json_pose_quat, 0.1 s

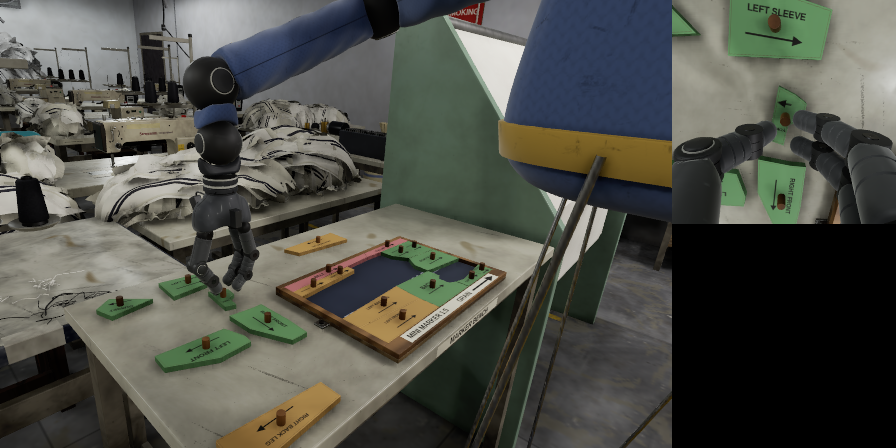R 657 81 47, 0 0 -100, 0 -100 0, 15, tips 0 -19 176, 15 18 178, -15 18 178. Base. Camera 47 505 427, 59 -73 -33, -76 -64 5
{"arm": {"position": [0.657, 0.081, 0.047], "rotation": [0.002, -1.000, 0.001, 0.002], "gripper": 0.015, "thumb": [0.000, -0.019, 0.176], "index": [0.015, 0.018, 0.178], "middle": [-0.015, 0.018, 0.178]}, "base": [0.000, 0.000, 0.000]}

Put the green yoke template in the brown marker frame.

{"arm": {"position": [0.657, 0.081, 0.037], "rotation": [0.003, -1.000, 0.001, 0.001], "gripper": 0.011, "thumb": [0.000, -0.017, 0.175], "index": [0.015, 0.017, 0.178], "middle": [-0.015, 0.016, 0.177]}, "base": [0.000, 0.000, -0.001]}
